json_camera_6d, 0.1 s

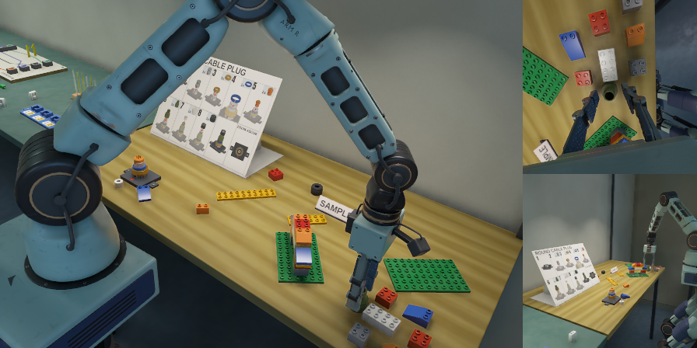R 193 224 838, -6 85 53, -57 41 -72, 53. Base. Camera 661, 6 -85 -52
{"arm": {"position": [0.193, 0.224, 0.838], "rotation": [0.822, 0.340, -0.457, -0.566, 0.405, -0.718], "gripper": 0.053}, "base": [0.000, 0.000, 0.000]}

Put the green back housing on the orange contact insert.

{"arm": {"position": [0.192, 0.233, 0.843], "rotation": [0.822, 0.339, -0.458, -0.567, 0.406, -0.717], "gripper": 0.053}, "base": [0.000, 0.000, 0.000]}
